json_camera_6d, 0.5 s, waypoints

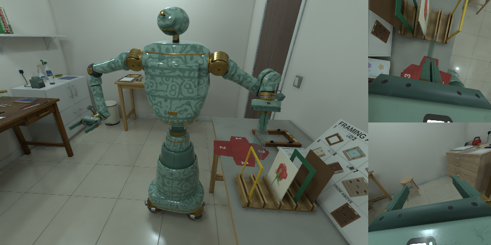R -627 41 1019, -32 48 -82, -95 -15 28, 110. L 348 22 757, -7 99 12, -99 -8 6, 2. Base. Camera 573, 2 -89 -45
{"right": {"position": [-0.627, 0.041, 1.019], "rotation": [-0.014, -0.866, -0.501, -0.948, -0.147, 0.282], "gripper": 0.110}, "left": {"position": [0.348, 0.022, 0.757], "rotation": [-0.074, 0.113, -0.991, -0.995, -0.081, 0.065], "gripper": 0.002}, "base": [0.000, 0.000, 0.000]}

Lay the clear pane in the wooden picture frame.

{"right": {"position": [-0.627, 0.040, 1.019], "rotation": [-0.014, -0.866, -0.501, -0.948, -0.148, 0.282], "gripper": 0.110}, "left": {"position": [0.473, -0.033, 0.883], "rotation": [-0.210, 0.118, -0.971, -0.976, 0.029, 0.215], "gripper": 0.000}, "base": [0.000, 0.000, 0.000]}
